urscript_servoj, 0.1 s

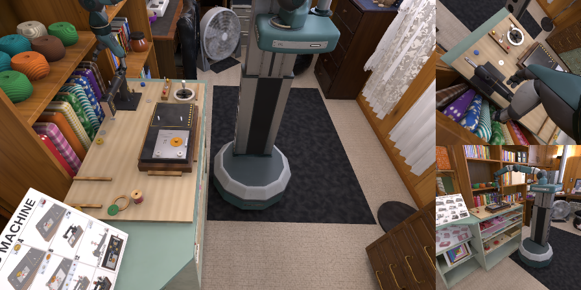R joints 77 69 39 72 -167, 200 -695 1104, 0 -60 -80, -1 80 -60, 74, tips 15 3 124, 21 91 125, 4 92 125. Torso joints 838. Base. Camera 1044 -268 1606, -66 1 -75, -1 100 2
servoj([1.3401, 1.1977, 0.6877, 1.2604, -2.9188])
rq_move(60)
set_thumb([0.015, 0.003, 0.124])
set_index([0.021, 0.091, 0.125])
set_middle([0.004, 0.092, 0.125])
set_torso([0.838])
set_base([0.000, 0.000, 0.0000])

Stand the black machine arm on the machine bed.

servoj([1.3426, 1.2009, 0.7007, 1.2443, -2.9213])
set_middle([0.004, 0.091, 0.125])
set_base([0.000, 0.000, 0.0004])
